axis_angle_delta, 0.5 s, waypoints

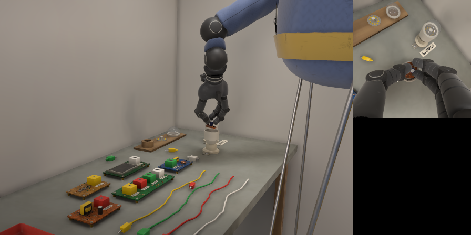R 449 -741 130, 15 -47 -87, -78 -60 19, 2, tips 0 -13 177, 15 10 177, -15 14 178. Base. Camera 137 569 408, 32 -93 -20, -94 -33 2

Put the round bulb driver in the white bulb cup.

position: -0.3 0.0 -0.4; rotation: -0.26 0.53 0.81 6.0; gripper: 0.1; thumb: 0.0 0.1 -0.1; index: 0.0 0.0 0.0; middle: 0.0 -0.3 -0.1
base: 0.0 0.0 0.0
